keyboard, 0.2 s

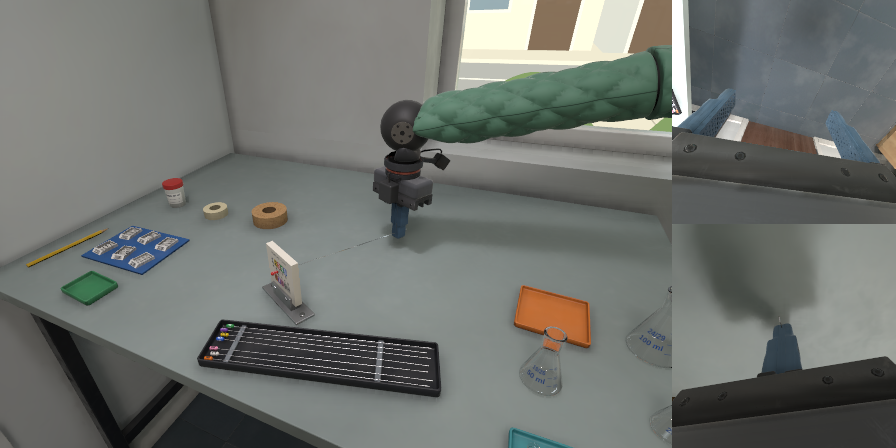R 112 397 653, -1 100 -2, 60 0 -80, 0. L -71 136 -39, 0 100 0, -34 0 -94, 110. Camera 435, -2 50 87, 100 3 0

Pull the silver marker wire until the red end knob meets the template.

R> d1 w1
